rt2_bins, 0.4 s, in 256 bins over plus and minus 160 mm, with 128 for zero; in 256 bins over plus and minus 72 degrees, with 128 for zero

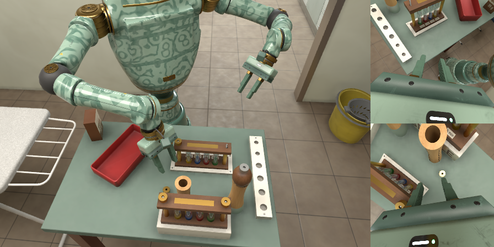R 587 -181 115, 32 12 -94, 37 -93 0, 46. L 461 182 173, 16 -62 -77, -97 -26 0, 33. Base. Camera 1024 -295 808, -61 25 -75, 41 91 -3

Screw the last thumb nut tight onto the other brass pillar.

0 138 111 111 132 119 152 149 128 128 128 128 128 128 178 128 128 128
